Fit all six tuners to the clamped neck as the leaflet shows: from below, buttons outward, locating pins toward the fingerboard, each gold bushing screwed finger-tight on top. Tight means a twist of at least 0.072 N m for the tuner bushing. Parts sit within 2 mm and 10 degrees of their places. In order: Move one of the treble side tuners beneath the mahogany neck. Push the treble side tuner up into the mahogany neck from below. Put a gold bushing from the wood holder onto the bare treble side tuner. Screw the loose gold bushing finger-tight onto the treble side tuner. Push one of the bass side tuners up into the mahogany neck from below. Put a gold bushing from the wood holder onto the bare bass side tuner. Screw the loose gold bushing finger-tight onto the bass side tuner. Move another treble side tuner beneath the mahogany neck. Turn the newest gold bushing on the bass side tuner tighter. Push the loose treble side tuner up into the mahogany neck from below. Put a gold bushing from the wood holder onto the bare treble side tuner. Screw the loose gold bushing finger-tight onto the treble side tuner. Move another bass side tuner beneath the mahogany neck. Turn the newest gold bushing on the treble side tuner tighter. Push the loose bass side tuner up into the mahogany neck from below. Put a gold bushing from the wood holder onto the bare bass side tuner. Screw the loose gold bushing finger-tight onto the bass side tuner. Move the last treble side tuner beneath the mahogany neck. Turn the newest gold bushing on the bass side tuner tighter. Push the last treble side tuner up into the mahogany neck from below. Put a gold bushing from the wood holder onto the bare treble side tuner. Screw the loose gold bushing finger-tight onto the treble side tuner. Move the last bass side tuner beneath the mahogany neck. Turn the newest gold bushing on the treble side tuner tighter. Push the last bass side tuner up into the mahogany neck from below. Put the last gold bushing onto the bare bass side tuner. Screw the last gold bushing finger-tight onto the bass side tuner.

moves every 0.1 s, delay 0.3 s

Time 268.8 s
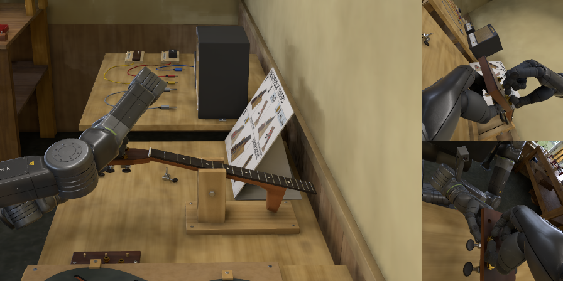C523 R434667617499600500406499533001t518534606i519557607m506544573r490540565l479539558e426641547 L431672616596472505505499400005t515467624i515440625m507455563r489457556l478458551e358721649

R500499499500563500500i501494497e496487447
R499499499501561500500
R499499499501558499500t501507497i502492496m500500499r500500499
R499499499501556499500
R498499499500554499500t500509496i501491495m500500498r500500498l500500499 Lt509482494
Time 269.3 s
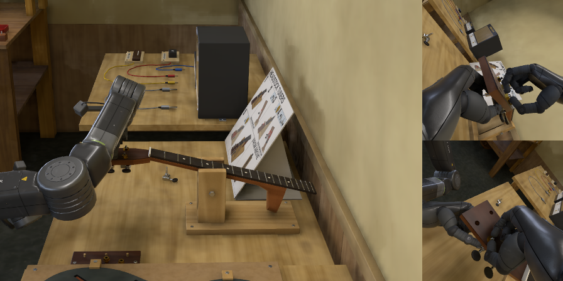C523 R435667616500600499466501594001t518535606i518557608m506544570r490541562l478540556e428641524 L431672616596472505505500400005t515467624i515440625m507455563r489457556l478458551e358721650

R498500499500555500500e490466507
R498500499500555500500t501510495i502490494l500500499
R498499499500558499500e489465532
R497500499499561499500t501511494i502489493m500500499r500501499l501501499e485462544
R497499500499565499500
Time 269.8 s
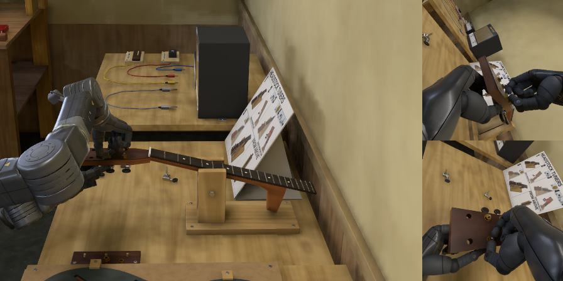C523 R435667615499600500555501584001t517535606i518557608m506544568r490541560l478540555e423626517 L431672616596472505505500400005t515467624i515440625m507455563r489457556l478458551e358721650

R497499500499564499500t501513494i499488493m500501498r500501499l500501499e482474559
R497499500499548499500
R498499500499526499500i499487492r499500499l500500499
Rt501506497i500494497r500500499
R499500499499501500500t501500500i501500500m500499501r500500501l500500501
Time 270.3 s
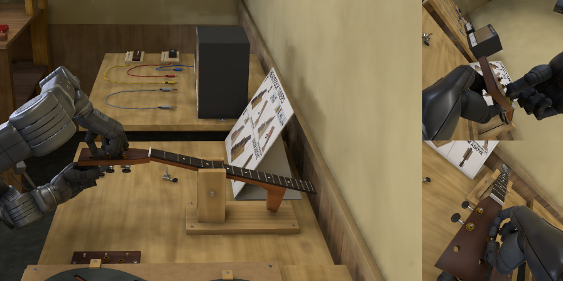C523 R434667615499600501600501497001t517535606i522556608m506544566r490542559l479541554e416611536 L431672616596472505505500400005t515467624i515440625m507455563r489457556l478458551e358721649

R498500500499499500500t501499500i502501500l500500501
R498499500t500498500i501502499r500500501
Rt500496501i501503500
Rt500496501i500504500m500500501
Rt500498500i499504501m500500502r500499502l500500501
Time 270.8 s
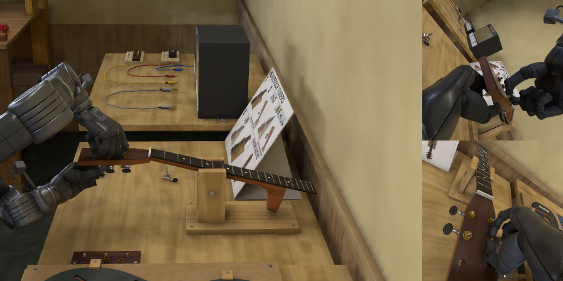C523 R434667615500600500597500475001t518534606i522557608m506544566r490542559l478541554e414609542 L431672616596472505505500400005t515467624i515440625m507455563r489457556l478458551e358721649

Rt500501499i499503500m500500503
R499499500500499500500m500500502 Lt507484495i502514495
R499499500500483500500i499501500l501499501 Lt504493498i501507498
R500499501500459500500 Lt500501500i500499500
R500499501500441500500e515519448 L499498500
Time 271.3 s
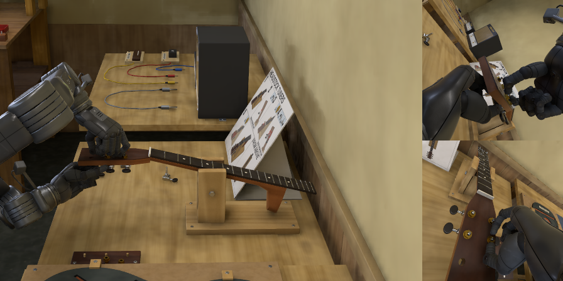C523 R434667615500600500597500475007t517531606i521562608m506544569r490541561l478541555e415609542 L431672616596472505505500400005t515467624i515440625m507455563r489457556l478458551e358721649

R501500501500435500500i500502501 L499499500t501501500i500498500
R500499501500437500500m500500501r500500501l500500501e513531451 Lt501501500i500497500
R499499501501441500500i499500500m500500503r500500502l500500502 L499500501t501503500i499495500
R499499502501445500500i498500500m500500504l500499503e510533474 L498501501t501504500i499494500m500502503r500502503l500501504
R499499502501446500500r500500502 L495504501i500494500m500501503r500501503l500501503
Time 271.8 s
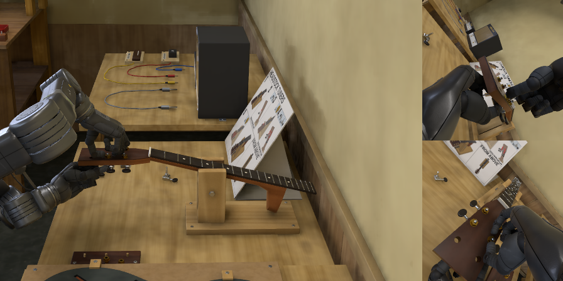C523 R435667615500600499592501539006t517532606i520563608m506544569r490541561l479540556e419615526 L431672615596472505505499400008t514470624i515439625m507455563r489457556l478458551e358721649

R499498503501447500500m500500502r500500502e513541500 L492507501i500495500m499501507r500502506l501502506
R499499503501446500500l500500501e516555515 L492509505498500500500t500505500i500494500m499500505l501501503
R499499502500443501500m500500501r500500502e515556531 L495509510496500499500t500504500i500497500r500500504l500500503
R499500501500440501500 L496512521491501497500m500500502r500500502l500500502
R498500502500437500500i499499500 L493515534486502495500m500500502r500500502e480505524
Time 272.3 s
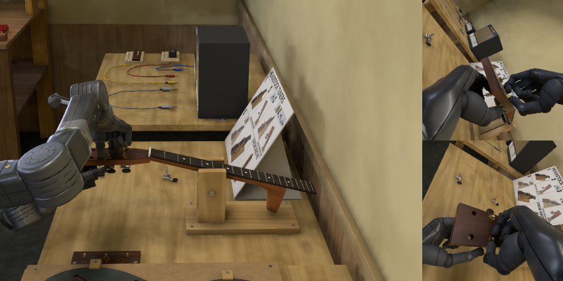C523 R434667616500600499514500599006t517532606i518563608m506544573r490541565l478539559e427637517 L429674616596472505505499400015t515474624i515430625m506457569r490459561l478460556e356723650

R496499502500435499500t500505500i500495500e498498556 L490512548484504490500m500500502l501500501e473502537
R495499502500434499500e493486562 L489506558485504486500m500500502r500500502l501500501e469497548
R496498501500449500500i501495500e491485550 L491495559492505482500m500500502e470490555
R498498501499473500500t500501499i500497498 L493481555500506480500m500500502e474481559
R499499500499492499500t501508495i502492495m500500497r500500497l501500498 L497470546511508480500
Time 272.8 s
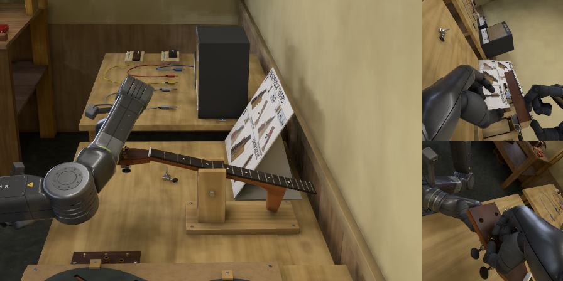C523 R434667616500600500430500571005t517533606i518561608m506544574r490541566l478539559e429647535 L427680628594466507502483401020t515477624i515428625m506457572r490459565l478461558e349724659

R499499499t501505497i501496497 L501463536521508481500
R499499499499515499500i500496498m500500497r500500497l500500497 L504465527528507485500
R500499499499539499500t500505498m500500497r500500497 L505469521533505489500
R501499498500558500500t500506497i501495498e507503442 L505476515535504494500
R501499497501565500500t500507497l500501499 L505483511536502497500
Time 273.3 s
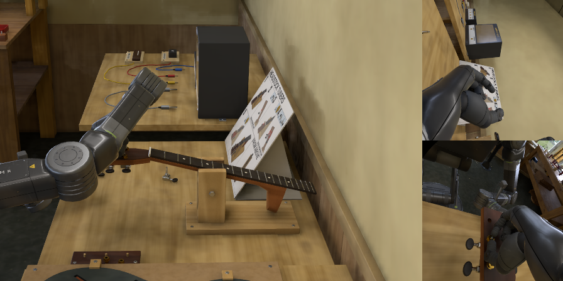C523 R434667617500600500406500534001t518535606i519558607m506544571r490541564l479539557e427644546 L424668653577438490484496401020t515478624i515428625m506457574r490459566l479461559e335711691

R500499497501564500500 L505490509535500500500e485461530
R500499498501560500500t501508496i501494497m500500499r499501499 L506495508533499502500
R499499498501557500500t502510495i501492497l501500499 L506499507532498503500
R499500498500555500500e491471479 L506502506531498505500
R498500498500555499500 L506505506531497506500
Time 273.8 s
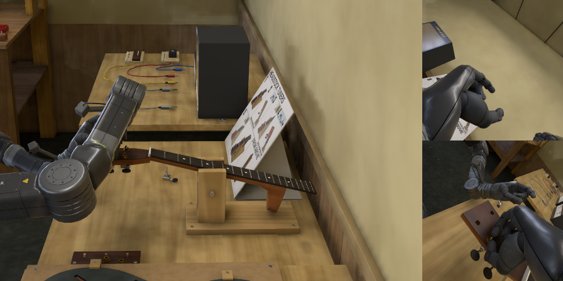C523 R435667616500600499472501596001t517534606i519557607m506544569r490541561l478540555e428641521 L427660659572450452480552417020t515478624i515428625m506457574r490459566l479461559e327692707

R498500498500556499500t502512494i502491496m500500498r500500499l500500499 L507506506531497507500
R498500498500556499500 L508508506531497507500
R498500499500544500500t502513493i502490495r500501498 L506506505525497506500
R498500500500524499500
Rt503514492i501488494m500501499l500501499 L500500500
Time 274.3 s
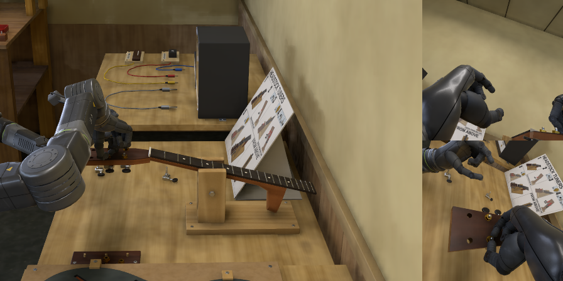C523 R435667615500600500560500580001t517534606i519557608m506544567r490541560l478540554e424627518 L431664661578487438476584452020t515478624i515428625m506457574r490459566l479461559e321679713

hold
R499500500499500500500t503515491i500487492m500501499r500500499
hold
Rt503517490i500487491m500500499r500500499l501500499
L499498498
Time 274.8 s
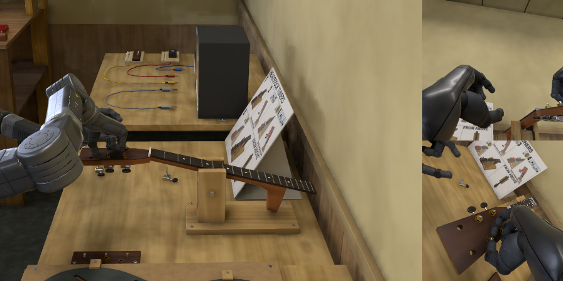C523 R435667615500600501581499558001t517534606i521557608m506545565r490542558l478541553e423624521 L432666662579501439473590466020t515478624i515428625m506457574r490459566l479461559e319677714

Rt504517489i501486491m500500498r500501499l500500499
L500499497
L500499498
hold
hold
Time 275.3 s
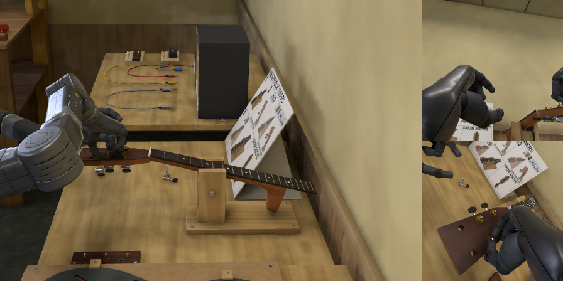C523 R434667615500600501581500558001t517535606i518557608m506545564r490542557l478541552e423624521 L432665662579500439474590466020t515478624i515428625m506457574r490459566l479461559e319677714

R499500499499524500500e495484518 L504504502513498502500
R499500499499549500500 L509510505525496504500
R498500499499564499500 L512513509532493506500
R498500499499562499500e488483555 L514515509533492506500
R498500499500541499500 L516515508534492505500
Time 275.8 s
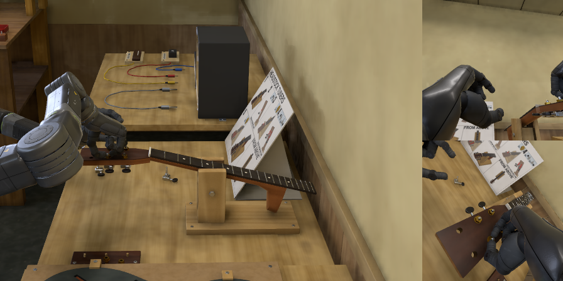C523 R434667615499600500590501543001t518535606i518557608m506545563r490543557l478541552e423623523 L434667662580508441472593475020t515478624i515428625m506457574r490459566l479461559e320677714

R499500499500519499500t502514492i502489494r500500499 L518516508535493505500
Rt501505497i501496498 L520518508536492506500
Rt500499500i500501500r500500501 L522519508534491507500
Rt500498500r500500501 L525521508530489510500
Rt500497500i499502500 L527522509524487514500
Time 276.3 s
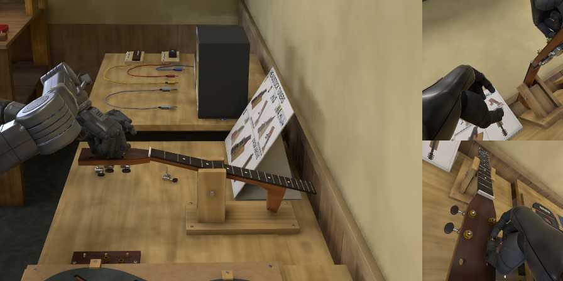C523 R434667615500600501597500475001t517535606i518557608m506545563r490543556l478541552e418615542 L442676668584543466463590524020t515478624i515428625m506457574r490459566l479461559e320671716

Rt500497500i499503500 L527524509513484518500
L526522511501480519500
Ri499503500m500499504r500498502l500500501 L521518511489477517500
Ri500502500m500499506r500498504l501497503 L517514511482475515500
Rm500500506r500500504l501498505 L512511509477475512500
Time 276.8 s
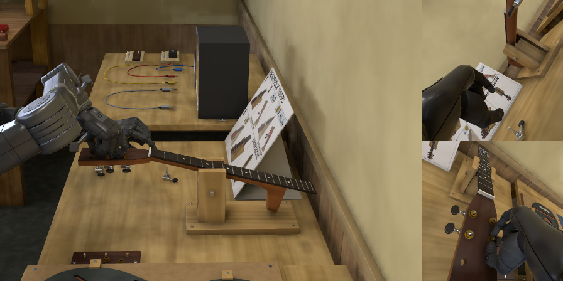C523 R434667615500600500597500475007t517531606i518560608m506545563r490543557l478541552e418615542 L455690675571570505435563542020t515478624i515428625m506457574r490459566l479461559e333683710

Rt500501500m500500506r500500504l501499503 L509510508474475509500
Rm500500505r500501503l500500502 L506509507473475507500
Rr500500502l500500502 L504508507473476505500
Rm500500502r500500502 L503507508473476504500
Rl501500502 L501507508473476503500
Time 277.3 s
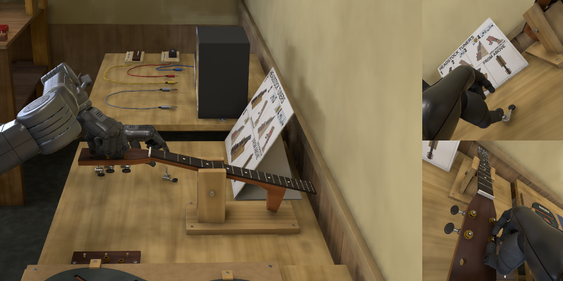C523 R434667615500600500597500475007t517531606i518562608m506544572r490541563l478539556e418615542 L461697680554584501416554489020t515478624i515428625m506457574r490459566l479461559e343696700

Rr500499501 L500506507473475502500
Rr500499501l500500502 L499507507473475501500
Rl500500501 L498507507474475501500
L497507507475475500500
L497506506476477499500
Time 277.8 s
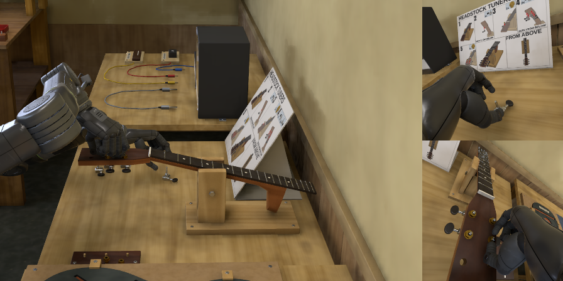C523 R434667615500600500597500475006t517532606i518563608m507544574r490541565l479539559e418615542 L461700684553583485428535440020t515478624i515428625m506457574r490459566l479461559e347703692

L497506505479480498500
L497504503485485498500
L498502502491489499500
L498500500496494499500
L499499499
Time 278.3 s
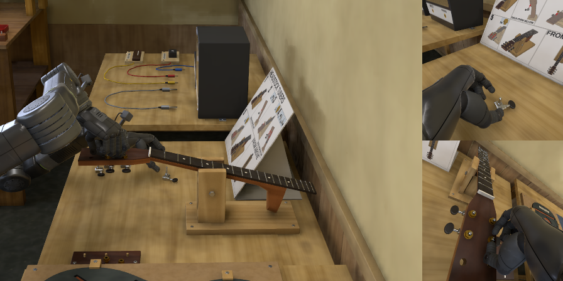C523 R434667615500600500597500475006t517532606i518563608m507544574r490541566l479539560e418615542 L460704687563573474459503409020t515478624i515428625m506457574r490459566l479461559e352711681

hold
hold
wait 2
R499499497 L500499499
hold
hold
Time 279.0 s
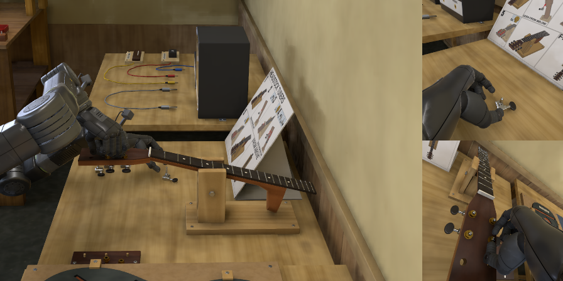C523 R434667615500600500597500475006t517532606i518563608m507544574r490541566l479539560e418615542 L460704687565572475464500407020t515478624i515428625m506457574r490459566l479461559e352712679

hold
R501498499500476501500 L501501498
R501498500500451501500e510512459 L502503498
R502499498500436500500 L504507496
R501500499500434500500e511526446 L505510496
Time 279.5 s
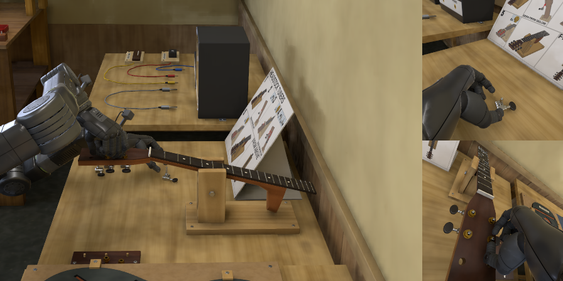C523 R434667615500600500599500484006t517532606i518563608m507544574r490541566l479539560e419616540 L461705687565572475464500407020t515478624i515428625m506457574r490459566l479461559e352712679

R501500500500437500500 L505512497
R500498501501441500500 L504510497
R499500501501443500500 L503509497e502503500
R500499501501444501500 L503506498
R499499502501444501500e510538506 L502503499t500496500i500503500
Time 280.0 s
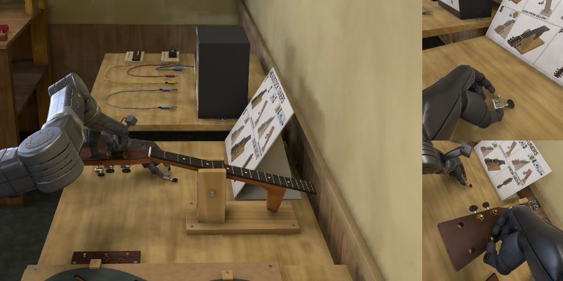C523 R435667615500600498565501576006t517532606i518562608m507544574r490541566l479539560e424627518 L463710686565572475464500407020t515478624i515428625m506457574r490459566l479461559e352712677

R499498502501444501500 L501500499
R498500501501441500500 Lt500496500i500504500
R498500501501438500500 Lt500496500i500503500
R497499501501435500500t500503500i500497500 Lt500496500i500504500
R497499501500434500500t500505500i500495500e497499562 Lt500496500
